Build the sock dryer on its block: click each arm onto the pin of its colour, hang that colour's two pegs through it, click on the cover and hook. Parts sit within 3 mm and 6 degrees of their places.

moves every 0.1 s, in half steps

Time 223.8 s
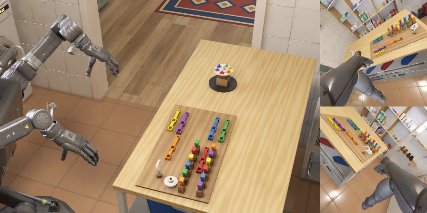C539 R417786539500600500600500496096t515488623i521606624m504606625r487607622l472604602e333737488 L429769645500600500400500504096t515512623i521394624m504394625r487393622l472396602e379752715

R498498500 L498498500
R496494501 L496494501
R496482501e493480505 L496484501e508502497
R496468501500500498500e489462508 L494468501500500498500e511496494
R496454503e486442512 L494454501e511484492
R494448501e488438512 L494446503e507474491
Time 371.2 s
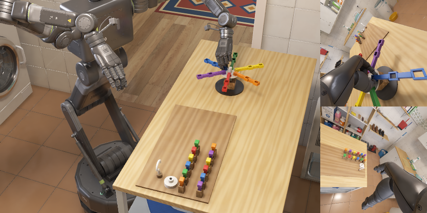C539 R448740595500600500568500427096t515488623i521606624m504606625r487607622l472604602e353683626 L564809710518597487541504591001t505465622i516443625m507455562r490457556l478458551e530742801

hold
hold
hold
hold
hold
hold
hold
hold
hold
hold
Lt515471488
hold
hold
hold
hold
hold
hold
hold
hold
Lt516470487i506529485
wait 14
Lt517470487
hold
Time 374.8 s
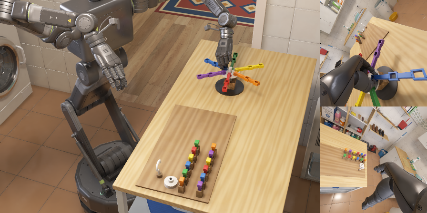C539 R448740595500600500568500427096t515488623i521606624m504606625r487607622l472604602e353683626 L564809710518597487541504591000t505465622i516443625m507455562r490457556l478458551e531742801

Lt513471488
hold
hold
hold
hold
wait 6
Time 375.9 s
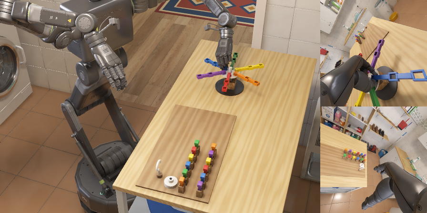C539 R448740595500600500568500427096t515488623i521606624m504606625r487607622l472604602e353683626 L564809710518597487541504591000t504464622i516443625m507455562r490457556l478458551e530742801

hold
hold
hold
hold
hold
hold
hold
hold
hold
hold
Lt515471488
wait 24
Lt516471487
hold
hold
hold
hold
hold
hold
hold
hold
hold
hold
hold
hold
hold
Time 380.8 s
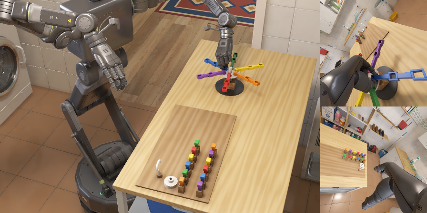C539 R448740595500600500568500427096t515488623i521606624m504606625r487607622l472604602e353683626 L564809710518597487541504591000t505464622i516443625m507455562r490457556l478458551e531742801

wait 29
Lt517471488
hold
Lt513471488
hold
hold
hold
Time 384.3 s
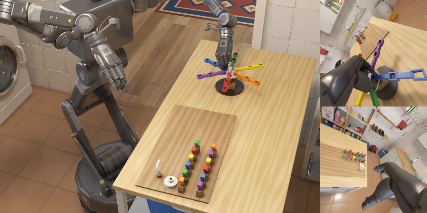C539 R448740595500600500568500427096t515488623i521606624m504606625r487607622l472604602e353683626 L564809710518597487541504591000t504464622i516443625m507455562r490457556l478458551e531742801

hold
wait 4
L494504503504494501500
L500496498504486501500
L499490496502486502500
L498490498
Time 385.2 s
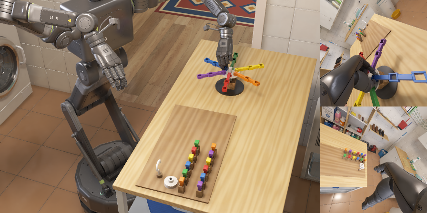C539 R448740595500600500568500427096t515488623i521606624m504606625r487607622l472604602e353683626 L564808710518598490535503594000t505465622i516443625m507455562r490457556l478458551e530741801

L498490500
L498494500
L498500500
L498506500
L498510500
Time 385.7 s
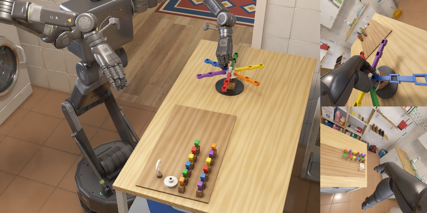C539 R448739595500600500568500427096t515488623i521606624m504606625r487607622l472604602e353683626 L564808710518598490534503594000t505465622i516443625m507455562r490457556l478458551e530741802

L498512498
L498514498
L498516500
L496516501
hold
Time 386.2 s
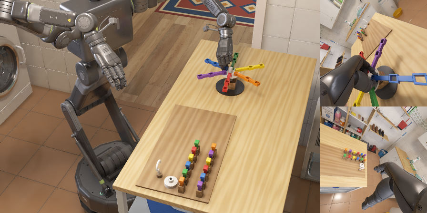C539 R447739595500600500568500427096t515488623i521606624m504606625r487607622l472604602e353683626 L565809710519598489534504594000t504465622i516444624m507455562r490457556l478458551e531742801

hold
hold
hold
hold
hold
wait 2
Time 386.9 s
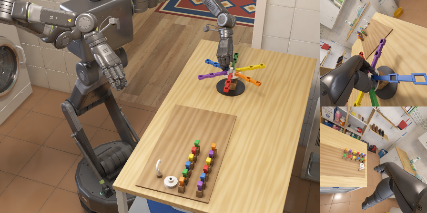C539 R448740595500600500568500427096t515488623i521606624m504606625r487607622l472604602e353683626 L565809709519597489534504594000t504465622i516444624m507455562r490457556l478458551e531742801

hold
hold
hold
hold
hold
hold
hold
hold
Lt515470487
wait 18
Lt516470487
hold
hold
hold
hold
hold
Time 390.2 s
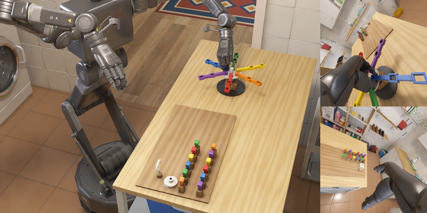C539 R448740595500600500568500427096t515488623i521606624m504606625r487607622l472604602e353683626 L565809709519597489534504594000t504464622i516444625m507455562r490457556l478458551e531742801

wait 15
Lt517470487i506528486
hold
hold
hold
hold
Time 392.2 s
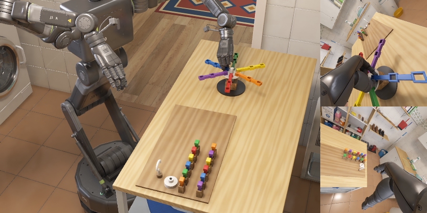C539 R448740595500600500568500427096t515488623i521606624m504606625r487607622l472604602e353683626 L565809709519597489534504594000t504464622i516443625m507455562r490457556l478458551e531742801

hold
hold
hold
hold
hold
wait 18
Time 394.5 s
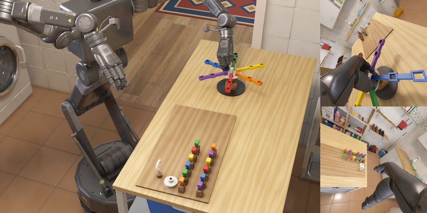C539 R448740595500600500568500427096t515488623i521606624m504606625r487607622l472604602e353683626 L565809709519597489534504594000t504464622i516443625m507455562r490457556l478458551e531742801

hold
hold
hold
hold
hold
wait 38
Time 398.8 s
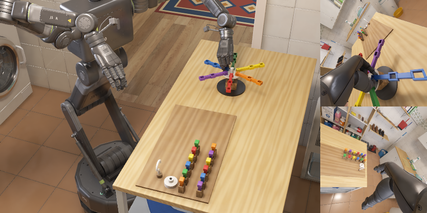C539 R448740595500600500568500427096t515488623i521606624m504606625r487607622l472604602e353683626 L565809709519597489534504594000t505464622i516443625m507455562r490457556l478458551e531742801

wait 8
L494508503502500502500t516473489i506527487
L498502500500500500500t516476491i505523489
L498500498t515479493i504521491
L496500501t514480494i504519492
L496500501t512481494i503518493
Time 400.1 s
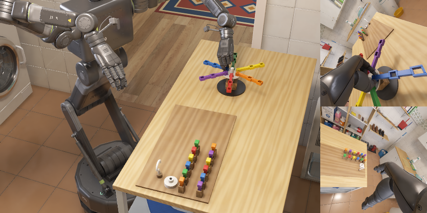C539 R448740595500600500568500427096t515488623i521606624m504606625r487607622l472604602e353683626 L566808709520597488533505594001t507465623i518443625m507455562r490457556l478458551e531742801

Lt511482495i501517493
Lt509484495
Li503517493
Lt509484495i503516494
hold
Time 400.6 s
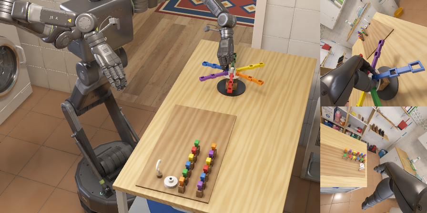C539 R448740595500600500568500427096t515488623i521606624m504606625r487607622l472604602e353683626 L566808708520597488534504594002t508466623i516442625m507455562r490457556l478458551e531742801

hold
Lt508485495
hold
hold
hold
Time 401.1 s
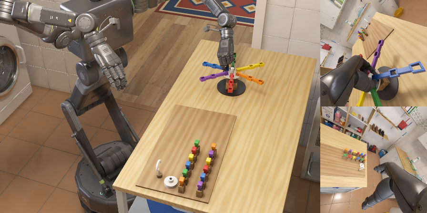C539 R448740595500600500568500427096t515488623i521606624m504606625r487607622l472604602e353683626 L566808708520597488534505594002t508466623i517442625m507455562r490457556l478458551e531742801

hold
hold
Lt507485496
hold
hold
L500500500503512504500
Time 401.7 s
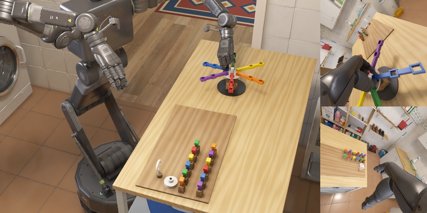C539 R448740595500600500568500427096t515488623i521606624m504606625r487607622l472604602e353683626 L566808708520597488534505594002t508466623i517442625m507455562r490457556l478458551e531742801

L504496497506524509500
L505496495508532511500t506485495
L507496493508532513500
L507494493508532511500e528500451
L505492493508532511500e526496451
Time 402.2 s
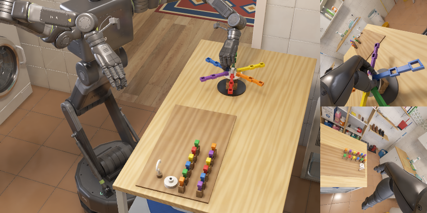C539 R448739595500600500568500427096t515488623i521606624m504606625r487607622l472604602e353683626 L567807708508599491556503583003t509466623i517442625m507455562r490457556l478458551e536743792

L503492495505522507500
L500490498t503485495
L498488500
L498484500
L498480500
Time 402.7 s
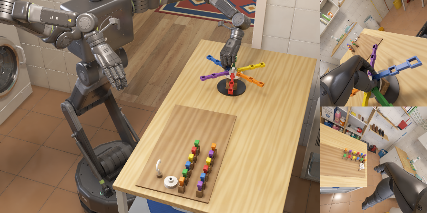C539 R448739595500600500568500427096t515488623i521606624m504606625r487607622l472604602e353683626 L568806707505600492561503579003t509466623i517442625m507455562r490457556l478458551e538742788

L498476498
L496474499
L498476498t501485495
L498480500
hold
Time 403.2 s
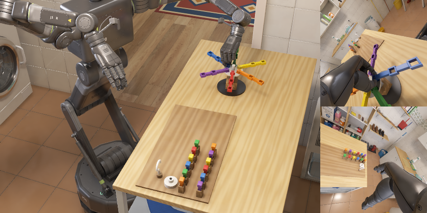C539 R448740595500600500568500427096t515488623i521606624m504606625r487607622l472604602e353683626 L568801707505600492561503579003t508466623i516442625m507455562r490457556l478458551e538741789

hold
hold
hold
hold
hold
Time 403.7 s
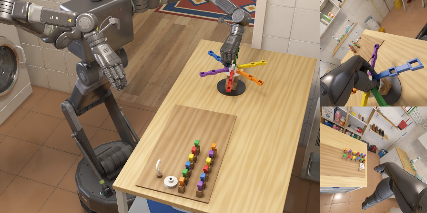C539 R448740595500600500568500427096t515488623i521606624m504606625r487607622l472604602e353683626 L567801707505600492561503579002t507466623i516442625m507455562r490457556l478458551e538741789

L496496501
hold
hold
hold
hold
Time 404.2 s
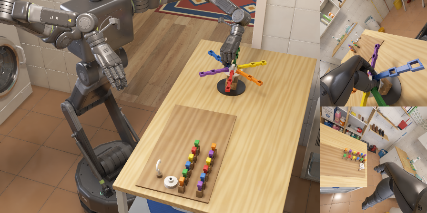C539 R448740595500600500568500427096t515488623i521606624m504606625r487607622l472604602e353683626 L567801708505600492561503579002t507466623i517442625m507455562r490457556l478458551e538741789

hold
hold
hold
hold
L496502503496500499500
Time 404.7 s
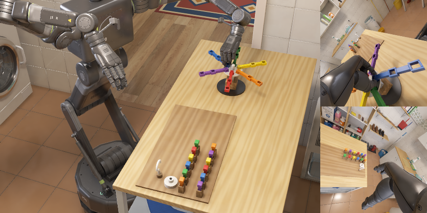C539 R448739595500600500568500427096t515488623i521606624m504606625r487607622l472604602e353683626 L567801708505600492561504579002t507466623i517442625m507455562r490457556l478458551e538741789

L497508505492500499500
L497516507489498498500
L497520507492498499500
L497520505494498499500
L498518502
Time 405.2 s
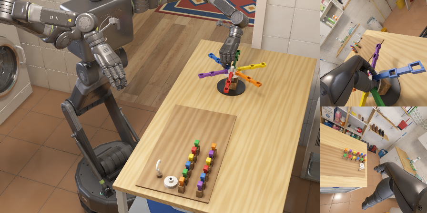C539 R448739595500600500568500427096t515488623i521606624m504606625r487607622l472604602e353683626 L567805709506599485560508579002t506466623i517442625m507455562r490457556l478458551e536742792

L498512500
L498510500
L497504496500492500500
L497500496500480500500
L495498497500474500500
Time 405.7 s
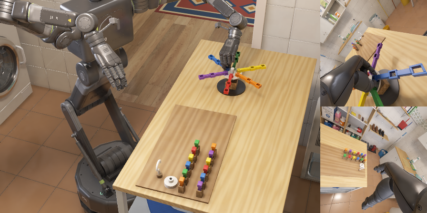C539 R448739595500600500568500427096t515488623i521606624m504606625r487607622l472604602e353683626 L567807709507599486554508584002t506466623i517443625m507455562r490457556l478458551e536743793

L495500497500474500500
L497500496502482500500
hold
L500500498
hold
hold
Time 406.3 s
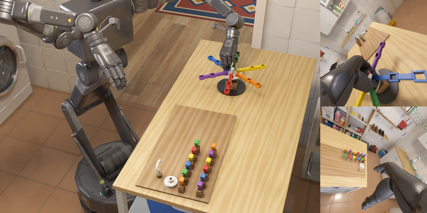C539 R448739595500600500568500427096t515488623i521606624m504606625r487607622l472604602e353683626 L567808709508599487545508589002t505466623i517444625m507455562r490457556l478458551e534742795

L496500501
L494498503
L490498504
L488496504
L487496506
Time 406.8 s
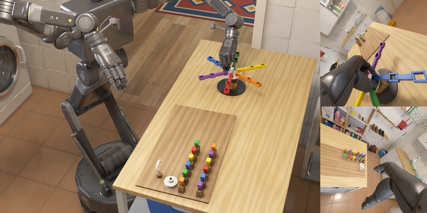C539 R448740595500600500568500427096t515488623i521606624m504606625r487607622l472604602e353683626 L566808709509599487545508589001t504466622i517444625m507455562r490457556l478458551e534742796

L485496507
L485496509
L485496507
L487496506
hold
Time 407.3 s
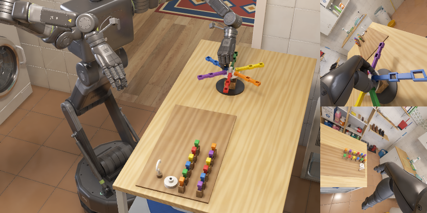C539 R448740595500600500568500427096t515488623i521606624m504606625r487607622l472604602e353683626 L565808710508599487545508589001t504466622i517444625m507455562r490457556l478458551e533742798

hold
hold
L488496504
L483496507
L478496512
L476496514
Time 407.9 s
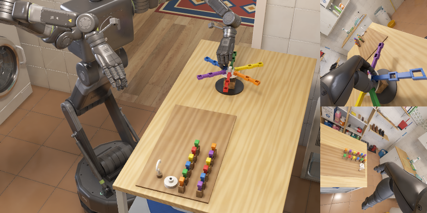C539 R448740595500600500568500427096t515488623i521606624m504606625r487607622l472604602e353683626 L563808711509599487545508589001t503466622i517444625m507455562r490457556l478458551e532742800

L474496514
L474496514
L472498515
L474498514t508484496
L476498512
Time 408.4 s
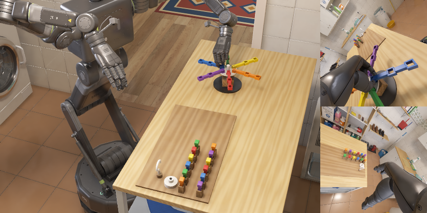C539 R448740595500600500568500427096t515488623i521606624m504606625r487607622l472604602e353683626 L559808715509599487545508589001t502466622i517445625m507455562r490457556l478458551e529742803

L476496514
L478498512
L479498509
hold
Lt510485496i502512495
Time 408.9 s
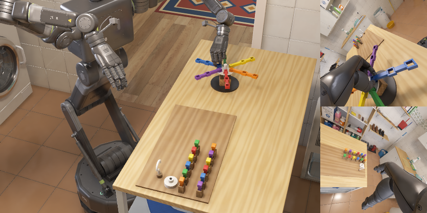C539 R448740595500600500568500427096t515488623i521606624m504606625r487607622l472604602e353683626 L556808716509599487545508589001t502466622i517445625m507455562r490457556l478458551e527741806

L496496501
L498496498
L500496498
L499496496
hold
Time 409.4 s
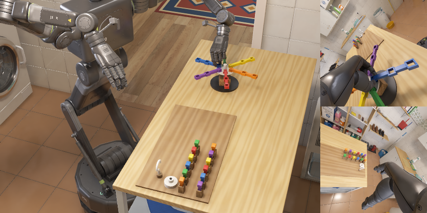C539 R448739595500600500568500427096t515488623i521606624m504606625r487607622l472604602e353683626 L557808716508599487545508589001t503466622i517445625m507455562r490457556l478458551e527741805

L500498498
Lt510484495
hold
hold
hold
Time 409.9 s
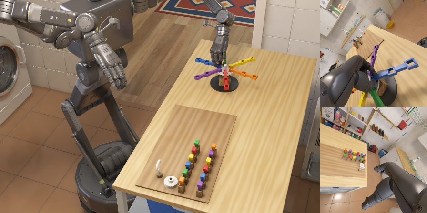C539 R448739595500600500568500427096t515488623i521606624m504606625r487607622l472604602e353683626 L557808716508599487545508589001t504465622i517444625m507455562r490457556l478458551e528741805

hold
L500498498
L502498498
hold
L500498498
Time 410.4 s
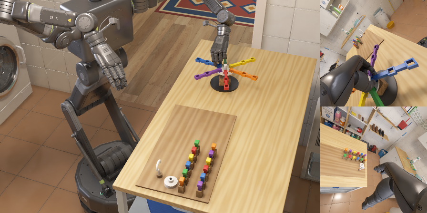C539 R448739595500600500568500427096t515488623i521606624m504606625r487607622l472604602e353683626 L557808716508599487545508589001t504465622i518444625m507455562r490457556l478458551e528741805

Lt511485496
hold
hold
hold
hold
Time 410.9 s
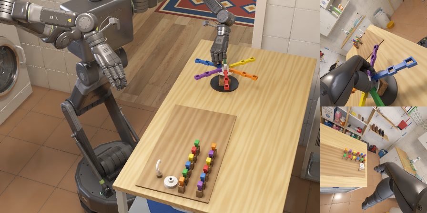C539 R448739595500600500568500427096t515488623i521606624m504606625r487607622l472604602e353683626 L557808716508599487545508589001t505466622i517444625m507455562r490457556l478458551e528741805

L500498498501498506500
L502496500500496514500
L504494497501496518500
L504494497501496518500
L502494498
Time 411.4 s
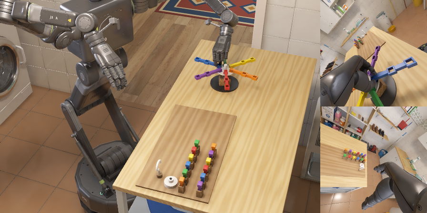C539 R448739595500600500568500427096t515488623i521606624m504606625r487607622l472604602e353683626 L557807716498599488542512590001t505466622i517444625m507455562r490457556l478458551e529742803

L500492500
L498490500
L498488498
L498488498
L498486498
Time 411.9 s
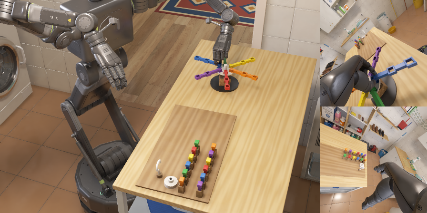C539 R448739595500600500568500427096t515488623i521606624m504606625r487607622l472604602e353683626 L557805716497599488541512590001t505466622i517444625m507455562r490457556l478458551e529742803

L500484500t510487496i500510496
L500482498t510492498i499505498
Lt510493499i500503499
L498494498t506494499m500500501
Lt502494499i501506498
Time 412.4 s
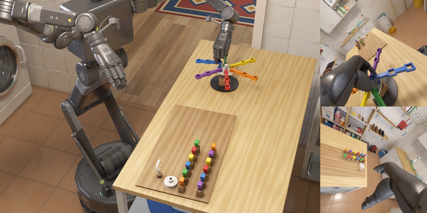C539 R448739595500600500568500427096t515488623i521606624m504606625r487607622l472604602e353683626 L557803716497599488541512590001t513465623i517442625m507455563r490457556l478458551e529741803

Li501507498
hold
hold
hold
Lt500496499m500500501r500501501l500500501
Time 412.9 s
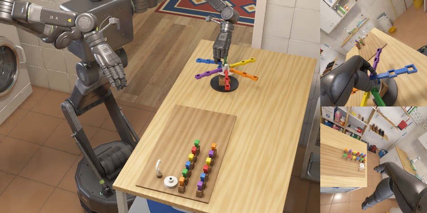C539 R448739595500600500568500427096t515488623i521606624m504606625r487607622l472604602e353683626 L557803716497599488541512590001t512465623i517442625m507455563r490457556l478458551e529741803

Li500505498
hold
Lm500500501
hold
L498494500
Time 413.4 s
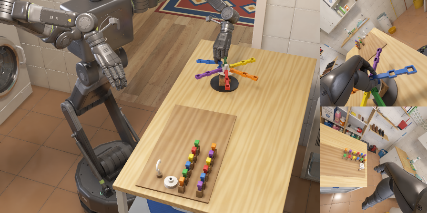C539 R448739595500600500568500427096t515488623i521606624m504606625r487607622l472604602e353683626 L557803716497599488541512590002t511466623i516443625m507455564r490458557l478458552e529741803

L498478498
L497460494
L494442477
L487438456502502502500
L476452419505504505500e538494447
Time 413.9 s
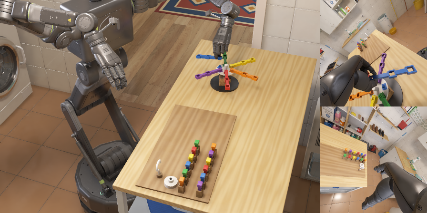C539 R448739596500600500568500427096t515488623i521606624m504606625r487607622l472604602e353683626 L556793711497599489542512590002t511466623i516443625m507455565r490458557l478458552e530741803

L467474388507508507500e555492416
L464500366510510509500e561496389
L463518360511510508500e558500373
L460530357514510510500e550506360
L459534359514510510500t500494499i501507498l501501500e539506354
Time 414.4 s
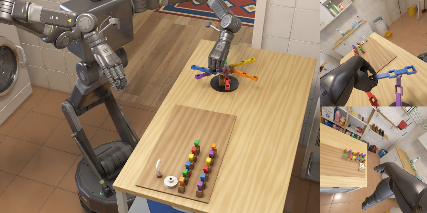C539 R448740595500600500568500427096t515488623i521606624m504606625r487607622l472604602e353683626 L548794684489599497547508588002t511466623i516443625m507455565r490458557l478458552e542740777

L459538361511512508500t500493498i501508497m500500499l501500500
L459540365511510508500t500491497i502510497r500499499
L460544369511510508500t500490497i502511497l500499499
L464550380511508506500t500489496i502512496m500500499
L469556400509508505500t500489496e474532368
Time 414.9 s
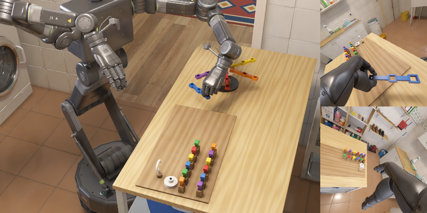C539 R448740595500600500568500427096t515488623i521606624m504606625r487607622l472604602e353683626 L538806650482598510555502584000t508465623i517444625m507455563r490457556l478458551e544746740

L475560419507506503500t501487496i502513495e468532392
L483562444e471534420
L488560463500502502500t503488497e474536441
L495550483500502500500
L497538494
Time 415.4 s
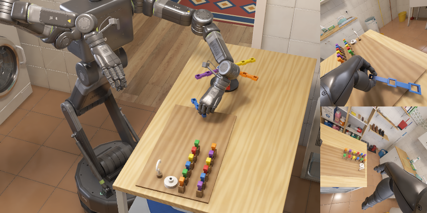C539 R448740595500600500568500427096t515488623i521606624m504606625r487607622l472604602e353683626 L534819639480597514557500582000t506464623i518445625m507455563r490457556l478458551e537753721

L500520500
hold
hold
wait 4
L499496504
hold
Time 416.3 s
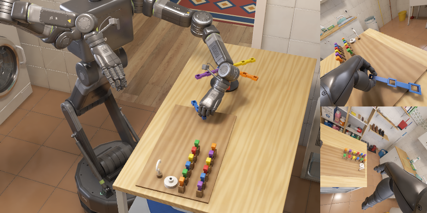C539 R448740595500600500568500427096t515488623i521606624m504606625r487607622l472604602e353683626 L534821639481597513557500582000t506464623i518445625m507455563r490457556l478458551e537755721

hold
hold
L500482502
L502468502500496500500
L514460500503478504500
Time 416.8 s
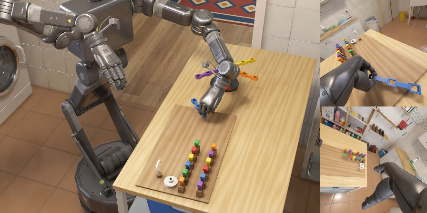C539 R448740595500600500568500427096t515488623i521606624m504606625r487607622l472604602e353683626 L535818639480597513556500583000t506464623i518445625m507455563r490457556l478458551e537753722

L526470498506458509500
L534492496504444513500
L532514495505442515500
L522530498502460512500e503512516
L510528500501480506500
